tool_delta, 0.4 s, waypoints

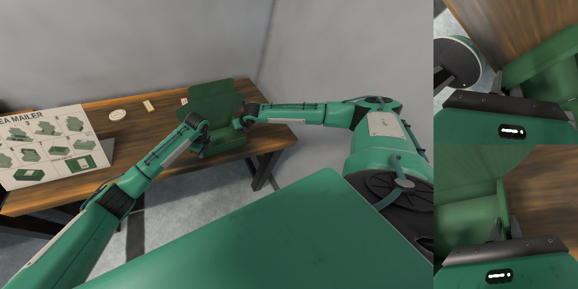R 115 622 590, -17 90 40, 93 2 36, 19. L -71 626 430, 2 100 2, 40 -3 92, 16. Base. Head -24 52. Camera 1446, 0 79 61, 100 0 0

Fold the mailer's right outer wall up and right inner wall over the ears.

R497504502498500499482 L499500506500500500493 B500500500 E501500
